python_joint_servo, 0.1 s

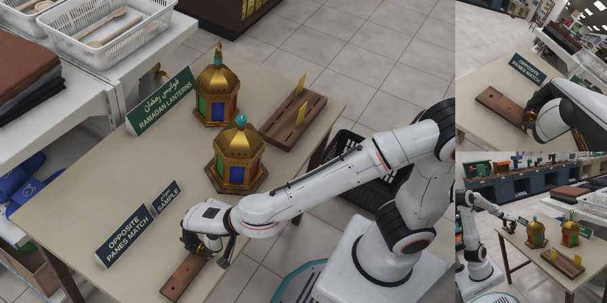R joints -44 0 126 -58 40 69, 476 300 38, 0 1 -100, 100 1 0, 15, tips 22 47 177, 34 83 178, 9 82 178, -14 57 93, -30 56 84. Torso joints 385. Base. Camera 155 743 1059, 34 -57 -75, -83 -56 5
arm.servo_j([-0.775, -0.001, 2.203, -1.007, 0.697, 1.211])
arm.gripper.move(0.015)
arm.move_thumb(0.022, 0.047, 0.177)
arm.move_index(0.034, 0.083, 0.178)
arm.move_middle(0.009, 0.082, 0.178)
arm.move_ring(-0.014, 0.057, 0.093)
arm.move_little(-0.030, 0.056, 0.084)
torso.move(0.385)
base.move(0.000, 0.000, 0.000)

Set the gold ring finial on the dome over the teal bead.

arm.servo_j([-0.771, -0.019, 2.197, -0.982, 0.708, 1.163])
arm.gripper.move(0.000)
arm.move_thumb(0.022, 0.052, 0.176)
arm.move_index(0.033, 0.082, 0.177)
arm.move_middle(0.009, 0.079, 0.177)
arm.move_ring(-0.014, 0.057, 0.089)
arm.move_little(-0.030, 0.055, 0.081)
